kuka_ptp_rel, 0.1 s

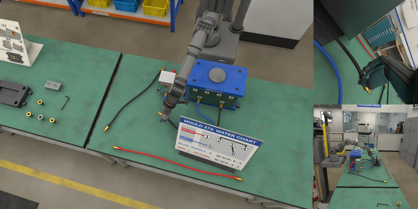R joints 6 50 -6 61 -13 40 5, 649 -132 105, -18 -21 -96, 97 -20 -13, 10, tips 12 27 105, 19 49 106, 4 49 106. Torso joints 582. Base. Camera 1067 21 1268, -37 -17 -91, -27 96 -7

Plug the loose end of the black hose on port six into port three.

PTP_REL {A1 -2.27, A2 -0.56, A3 -0.80, A4 -1.18, A5 0.09, A6 5.01, A7 3.74}
GRIP(0.0)
SET_thumb({thumb_x 0.4, thumb_y 0.4, thumb_z -0.9})
